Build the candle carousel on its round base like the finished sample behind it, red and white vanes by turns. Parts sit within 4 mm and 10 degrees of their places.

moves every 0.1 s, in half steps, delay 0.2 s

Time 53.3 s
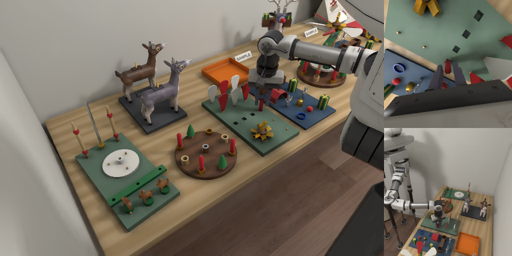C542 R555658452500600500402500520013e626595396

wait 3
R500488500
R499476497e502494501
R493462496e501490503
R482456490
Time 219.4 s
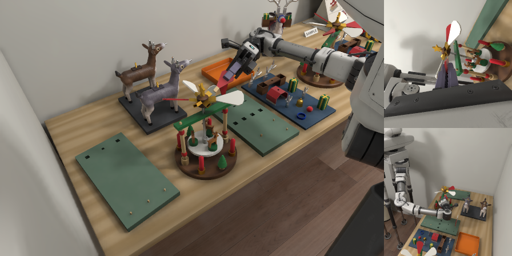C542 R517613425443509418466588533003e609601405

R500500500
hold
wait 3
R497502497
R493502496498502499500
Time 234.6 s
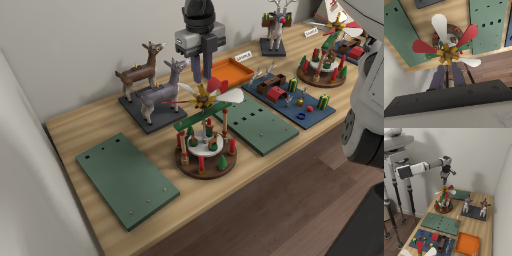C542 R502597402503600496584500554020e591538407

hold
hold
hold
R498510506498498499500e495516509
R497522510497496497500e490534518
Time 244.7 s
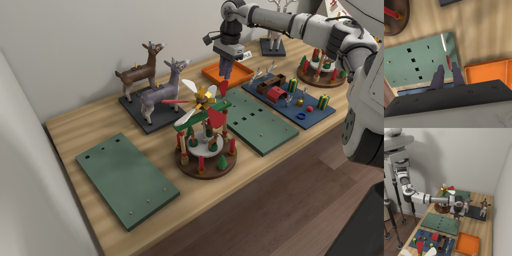C542 R523641474490599490444503583020e593582415

hold
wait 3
R499512497
R499526497
R499542497
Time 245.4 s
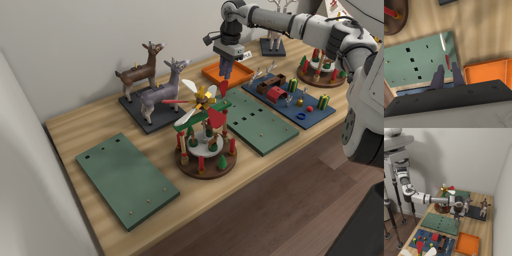C542 R523641474490599490444502583020e593582415

R501552498
R501546498
R502530501
R500514500
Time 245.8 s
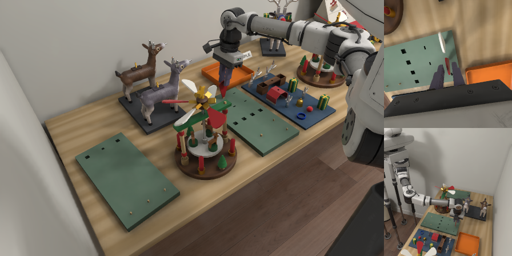C542 R523651473490599490444503583020e592587414

hold
hold
R500500500498500499480
hold
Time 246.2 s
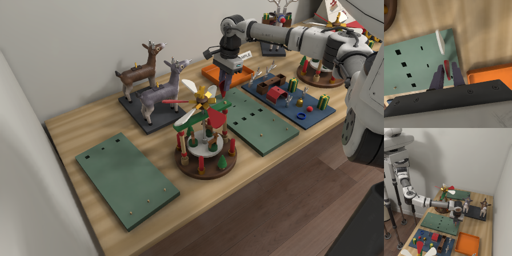C542 R523654473490599490444502583020e592588414

hold
hold
hold
hold
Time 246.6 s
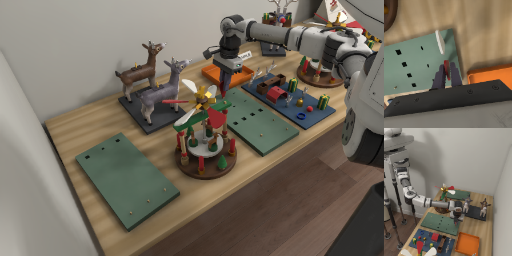C542 R523654473490599489444503583004e592588414

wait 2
R499486502
R500472500
R498460493496502501500
R498454487488504504500
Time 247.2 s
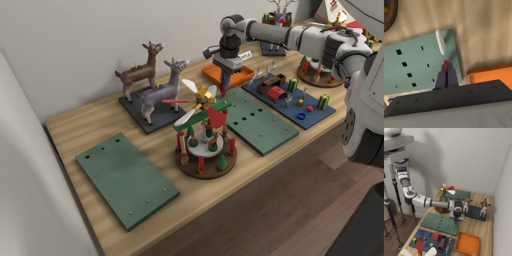C542 R523652473490599489444503583003e592586415

R497454476479510508500
R496460467470514509500
R495464463465514510500
R494466460465514512500
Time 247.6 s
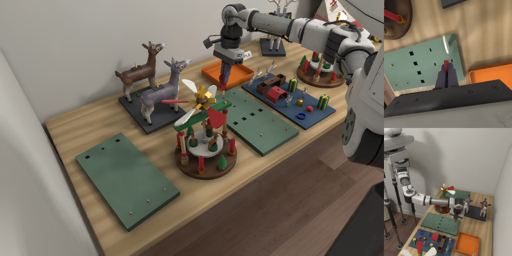C542 R522642469485597479449511585003e592584415

R495468458465514510500
R497468459465514510500
R495470456465514512500
R495472456465514512500
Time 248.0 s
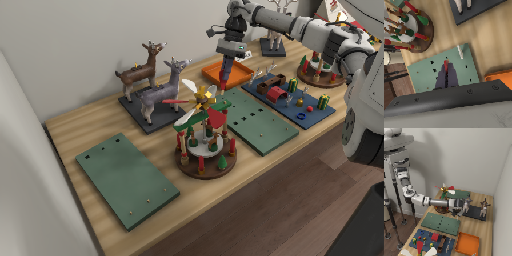C542 R521635461475587457456530585003e592586415

R495472456467514510500
R493470456467514510500
R495470456465514510500
R495472456465514512500
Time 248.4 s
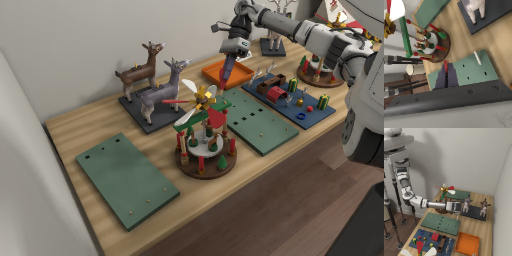C542 R520628451463571440462548580003e596591413

R495472456465516512500
R495472456465514510500
R495472458465514510500
R495474458465514510500
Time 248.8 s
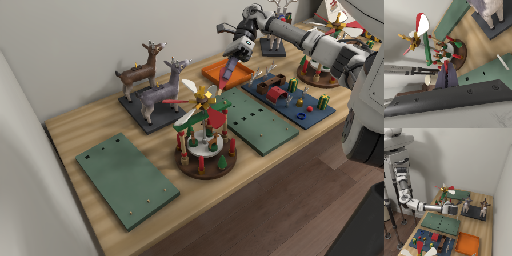C542 R519622441451551429467565569003e602598409

R497474459467514512500
R497474459467514512500
R497474459467514510500
R497476459470512507500
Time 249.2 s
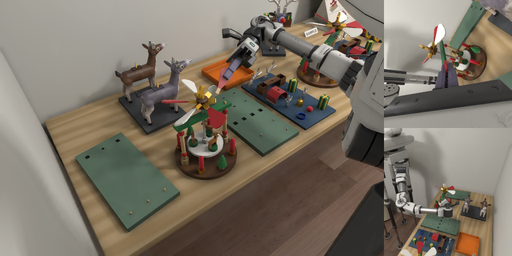C542 R518616432440527425468578554003e608607403

R499480466479508506500
R500486475490504505500
R499492485
hold
